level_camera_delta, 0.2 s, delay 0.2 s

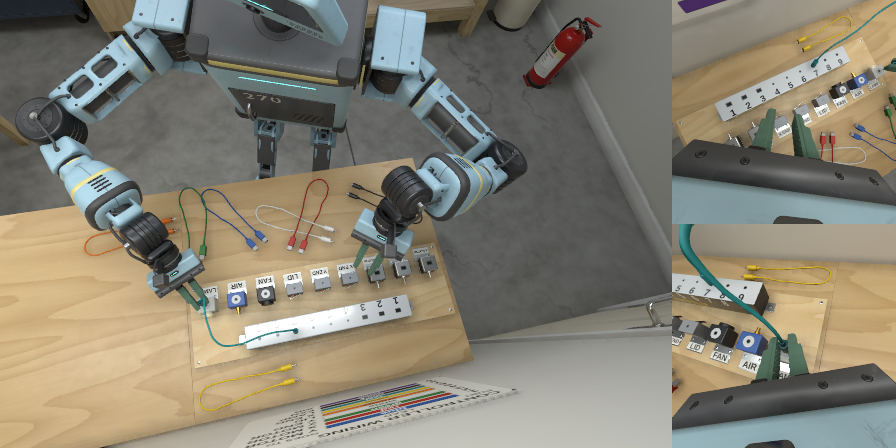R -247 893 111, 43 69 -58, -80 0 -60, 12. L 128 756 175, -23 86 -45, -89 0 45, 24. Base. Camera 1847, 8 94 33, 100 -9 0

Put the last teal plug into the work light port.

R501503499500500500488 L500500500500500500500 B500500500
